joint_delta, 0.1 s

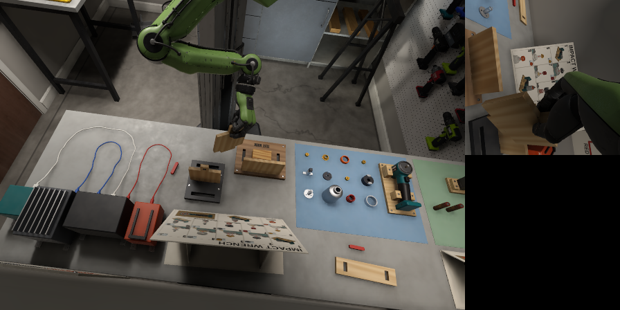R joints -33 64 137 -95 52, 298 -441 235, -22 -55 -81, 92 -38 1, 7, tips 16 34 124, 24 56 126, 6 55 125, -10 38 61. Torso joints 926. Base. Camera 542 -840 940, -24 41 -88, 78 62 7

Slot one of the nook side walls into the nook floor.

R500501501500501493t502516494i498492497m499493496r500500500
